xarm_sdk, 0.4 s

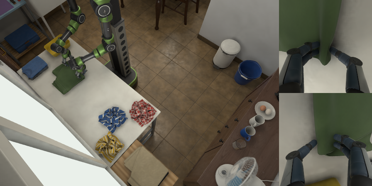R 388 -131 269, 23 13 -96, 97 6 24, 43, tips 0 -31 146, 12 29 146, -12 29 147. L 394 65 268, 24 -14 -96, -97 5 -25, 25, tips 0 19 142, 12 -22 145, -12 -24 145. Base. Camera 653 1134 1827, -29 -31 -91, -68 73 -3
right.set_servo_cartesian([388.0, -131.4, 269.2, 165.9, -6.6, 95.0])
right.set_gripper_position(289)
right.move_thumb(0.0, -31.3, 145.9)
right.move_index(11.5, 28.9, 146.4)
right.move_middle(-11.5, 28.6, 146.5)
left.set_servo_cartesian([393.7, 64.8, 268.3, -165.6, -6.9, -94.8])
left.set_gripper_position(165)
left.move_thumb(0.0, 18.6, 142.0)
left.move_index(11.5, -22.4, 144.7)
left.move_middle(-11.5, -23.7, 145.1)
base.move(0.0, 0.0, 0.0)

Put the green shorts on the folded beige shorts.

right.set_servo_cartesian([393.0, -131.7, 267.2, 165.9, -6.7, 94.9])
right.set_gripper_position(0)
right.move_thumb(0.0, -1.4, 135.9)
right.move_index(11.5, 6.6, 140.3)
right.move_middle(-11.5, 6.6, 140.5)
left.set_servo_cartesian([397.9, 65.0, 266.5, -165.8, -6.8, -94.8])
left.set_gripper_position(45)
left.move_thumb(0.0, 11.1, 142.1)
left.move_index(11.5, -13.8, 144.3)
left.move_middle(-11.5, -13.9, 144.2)
base.move(0.2, 0.0, 0.0)
